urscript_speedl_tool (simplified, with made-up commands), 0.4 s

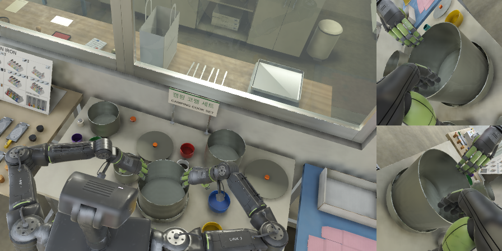R 152 1268 665, 2 98 18, -100 0 10, 84, tips 15 -3 124, 21 96 125, 4 97 125, -12 97 122, -25 90 108. L -119 1267 705, 2 98 18, -98 -1 17, 84, tips 15 3 124, 21 -96 126, 4 -97 125, -13 -97 121, -26 -93 107. Base. Camera 1441, 7 78 62, 100 -9 0

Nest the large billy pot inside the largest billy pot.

right: speedl(in_tool([-0.002, 0.000, -0.017, 0.01, -0.01, 0.01]), a=5)
right: rq_move(32)
right: set_thumb([0.000, 0.000, 0.000])
right: set_index([0.000, 0.000, 0.000])
right: set_middle([0.000, 0.000, 0.000])
right: set_ring([0.000, 0.000, 0.000])
right: set_little([-0.003, 0.008, -0.002])
left: speedl(in_tool([-0.003, 0.001, -0.015, 0.00, -0.01, -0.01]), a=5)
left: rq_move(32)
left: set_thumb([0.000, 0.000, 0.000])
left: set_index([0.000, 0.000, 0.000])
left: set_middle([0.000, 0.000, 0.000])
left: set_ring([0.000, 0.000, 0.000])
left: set_little([-0.003, -0.010, -0.004])
set_base([0.000, 0.000, 0.000])
